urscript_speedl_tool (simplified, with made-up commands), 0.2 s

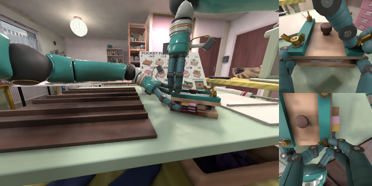R 115 49 294, 0 100 0, -45 0 -89, 6, tips 0 -12 145, 12 14 147, -12 8 145. L 145 103 331, 82 42 -39, -46 7 -88, 118, tips 0 69 145, 12 -67 145, -12 -65 148. Base. Camera 926, 0 23 97, 100 0 0

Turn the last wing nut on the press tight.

right: speedl(in_tool([-0.002, -0.004, -0.001, 0.00, 0.00, 0.42]), a=5)
right: rq_move(255)
right: set_thumb([0.000, 0.000, 0.000])
right: set_index([0.000, 0.008, 0.003])
right: set_middle([0.000, 0.000, 0.000])
left: speedl(in_tool([0.000, 0.000, 0.000, 0.00, 0.00, 0.00]), a=5)
left: rq_move(45)
left: set_thumb([0.000, 0.000, 0.000])
left: set_index([0.000, 0.000, 0.000])
left: set_middle([0.000, 0.000, 0.000])
set_base([0.000, 0.000, 0.00])
